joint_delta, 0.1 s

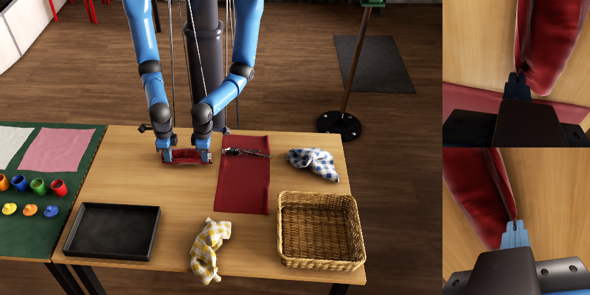R joints -20 5 96 -1 -99 -70, 456 -81 46, 5 0 -100, 100 0 5, 3. L joints -23 5 96 -1 -98 -67, 445 65 42, 5 0 -100, -100 0 -5, 2. Torso joints 716. Base. Camera 1457 268 1156, -69 -9 -72, -10 99 -3

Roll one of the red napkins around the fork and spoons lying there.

R489462555489512509503 L485464554485514512502 B500500500
